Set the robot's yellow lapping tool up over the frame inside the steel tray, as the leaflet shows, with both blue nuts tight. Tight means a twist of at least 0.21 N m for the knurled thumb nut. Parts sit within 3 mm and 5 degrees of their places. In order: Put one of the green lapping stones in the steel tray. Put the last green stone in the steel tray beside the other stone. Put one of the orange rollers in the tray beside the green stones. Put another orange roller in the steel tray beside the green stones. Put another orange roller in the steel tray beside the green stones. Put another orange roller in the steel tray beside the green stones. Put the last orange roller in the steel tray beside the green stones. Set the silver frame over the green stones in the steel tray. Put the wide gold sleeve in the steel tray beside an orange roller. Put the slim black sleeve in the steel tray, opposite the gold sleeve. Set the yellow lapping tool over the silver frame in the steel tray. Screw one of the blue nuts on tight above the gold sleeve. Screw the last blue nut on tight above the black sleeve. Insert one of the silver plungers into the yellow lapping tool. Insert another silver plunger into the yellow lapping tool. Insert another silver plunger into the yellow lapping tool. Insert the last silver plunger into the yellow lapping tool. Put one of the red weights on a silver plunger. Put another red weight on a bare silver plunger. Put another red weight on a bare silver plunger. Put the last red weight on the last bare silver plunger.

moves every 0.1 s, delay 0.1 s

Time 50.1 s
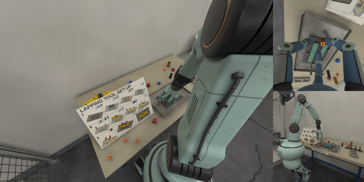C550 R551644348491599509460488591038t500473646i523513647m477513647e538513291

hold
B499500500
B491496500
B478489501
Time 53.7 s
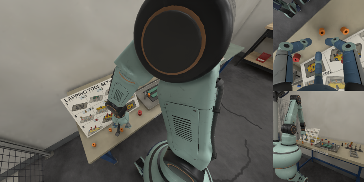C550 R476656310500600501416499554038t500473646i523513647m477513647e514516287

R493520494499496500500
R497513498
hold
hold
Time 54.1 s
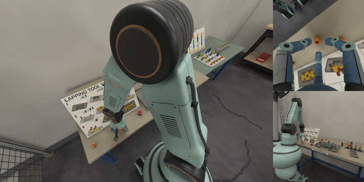C550 R473663307500600500413500549038t500473646i523513647m477513647e505521291

hold
R502509501t500501500i498499499m502499499
R503517502t500504499i493496498m507496498
R502517502t500501500i498499499m502499499
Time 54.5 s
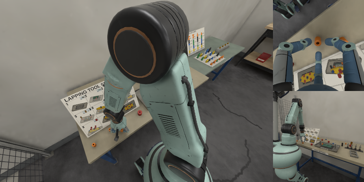C550 R474666307500600500413500550037t500473646i522513646m478513646e504521292

R501514501t500504499i494496498m506496498
R501508500t500500501i500500501m500500501
Rt500504499i495497499m505497499
Rt500500501i500500501m499500501
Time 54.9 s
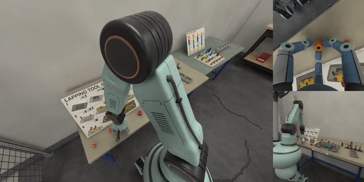C550 R474671308500600500413500549028t500476646i518510645m482510645e499525295

Ri502502501m498501501
Rt500499501
Ri503502501m497502501
R499500500
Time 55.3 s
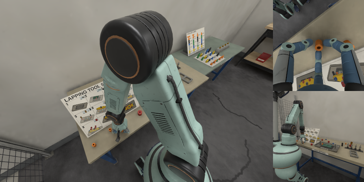C550 R474671308500600500413500549030t500476647i519511646m481511646e499525295

hold
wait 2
Rt500505500i496497500m504498500
hold
Rt500505500i496497500m504498500
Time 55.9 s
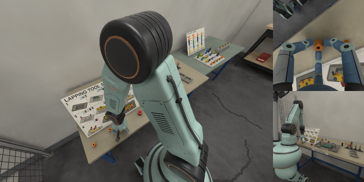C550 R474671308500600500413500549030t500477647i520512647m480511646e499525295

Rt500505500i495498500m504498500
Rt500505500i496498500m504498500
Rt500505500i495498500m504498500
Rt500501500i499499500m504497500
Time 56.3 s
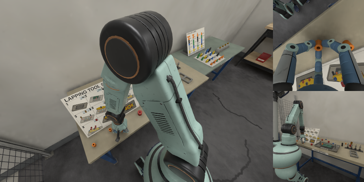C550 R474671308500600500413500549018t500484647i514509647m485509647e499525295

Rt500504498i495497497m505497497
Rt500508496i490494494m510494494
Rt500512494i486491491m513492491
Ri487492492
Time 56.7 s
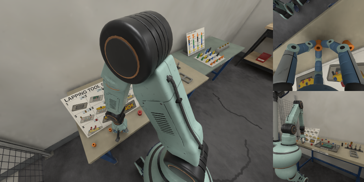C550 R474671308500600500413500549015t500485647i513508646m487508646e499525295

Rm512493494
Ri488492493m511493494
hold
hold
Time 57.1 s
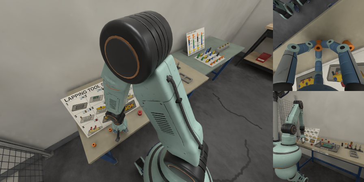C550 R474671308500600500413500549014t500485646i512508646m487508646e499525295

R500491500
R500480501500501500500
R501471501
R502466502500502500500
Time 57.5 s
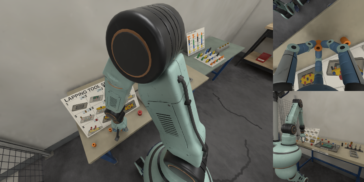C550 R474665308500600500414500550014t500485646i512508646m487508646e503522293

R504460506
R507456512500502500500
R513458521500503500500
R519465530500503499500
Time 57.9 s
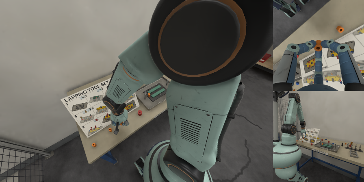C550 R477646312499600500415499553014t500485646i512508646m487508646e518514284

R523476538500503499500
R525486544500503499500
R527494546500504499500
R527499546500504499500
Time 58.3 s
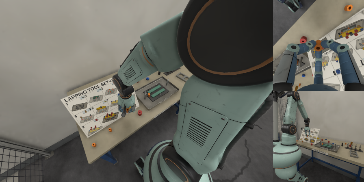C550 R487637329499600500418499557014t500485646i512508646m487508646e526512281

R528500547501503499500
R528501547501503499500
R528501547501503499500
R528502547501503499500i489491494m511492494
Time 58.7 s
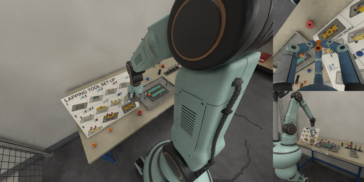C550 R499636349499600499421499561014t500485646i512508646m487508646e526514289

R528502546501503499500
R527502546501504499500
R527502546501504499500
R528503546501503499500
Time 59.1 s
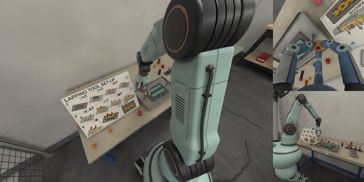C550 R509637366499600499423500564014t500485647i513507646m487508646e526518301

R527509545500503499500
R526515543500503499500
R522523537501503499500
R517530529t500512494m510491494
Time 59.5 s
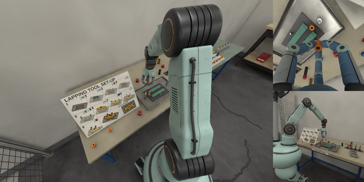C550 R521640385499600499426500568014t500485647i513507646m487508646e528526316

R511533519501502500500
R507533511
R503529505501501500500
R501523502501501500500
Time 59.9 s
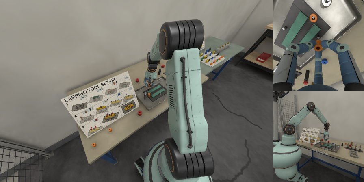C550 R527655395499600499429500570014t500485647i513507646m487507646e530535327

R500513501
hold
hold
hold
R500503500
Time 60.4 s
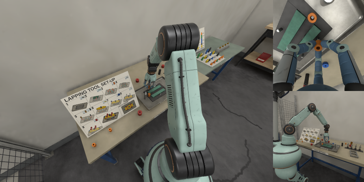C550 R527659395499600500429500571014t500485647i513507646m487507646e530538331

R500505500499500499500
R500505500
R500504500
R500504500
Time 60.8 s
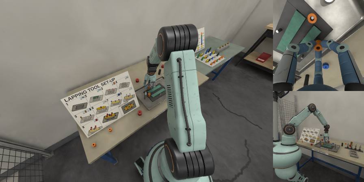C550 R527661395500600499429501571014t500485647i513507646m487507646e530539331

R500505500
R500506500
R500506500
R500507500
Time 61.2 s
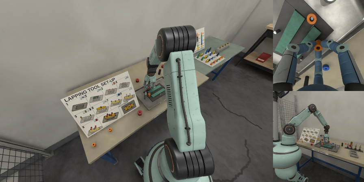C550 R527663395500600499429501571014t500485647i513507646m487507646e529541333

R500508500
R500507500
R500504500
hold
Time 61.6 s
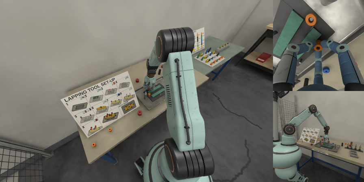C550 R527666395500600499429501571014t500485647i513507646m487507646e529542334

hold
R500500500t500509495i492493495m507494496
Rt500503499i497498499m503498499
Rt500499500i501501500m499501500
Rt500497500i503502500m497502500
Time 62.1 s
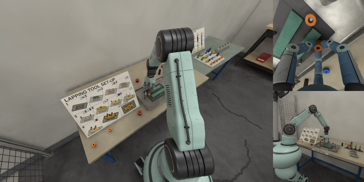C550 R527667395500600499429501571015t500485646i513507646m486507646e529542334

Rt500495500i504502500m496502500
Rt500492500i508504500m493504500
Rt500494500i506503500m495503500
hold
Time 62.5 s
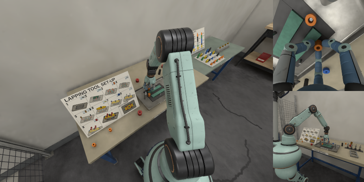C550 R527667395500600499429501571024t500479647i517510647m483510646e529542334

Ri501501500
hold
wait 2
R500490500t500497500i503501500m497502500
R500479499
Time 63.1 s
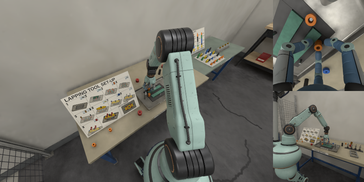C550 R527666395500600499429501571032t500476647i521512646m479512646e529542334

R499469497
R497463494499499500500i501501500
R493460485499498500500
R489461475500498500500
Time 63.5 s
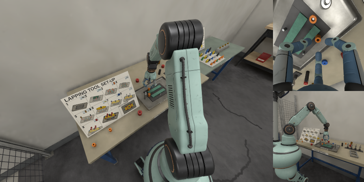C550 R526652393500600499428501570038t500473647i523513647m476514646e529535328

R484470465500498500500
R480480458499498500500
R477490456499498500500
R475496453500497500500
